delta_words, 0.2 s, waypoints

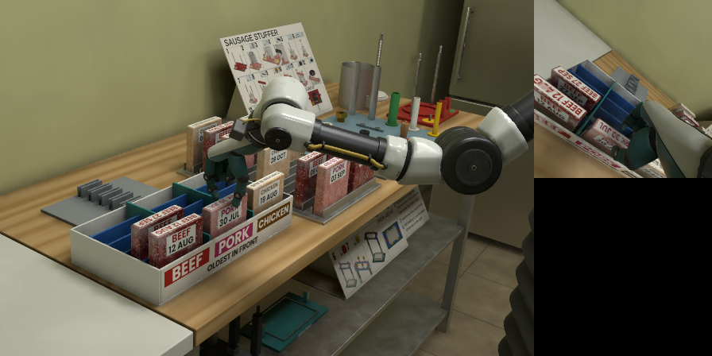R -45 513 1122, 1 100 -1, -82 1 57, 18, tips 15 24 124, 15 69 125, 6 44 65, -10 42 58, -22 41 52. Base. Camera 638, 2 39 92, 100 -6 0

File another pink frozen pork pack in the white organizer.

R right 8 up 27 away 9 tipaway 0 open 3t501498500i500502500m500500506r500499505l501499503 B500500500
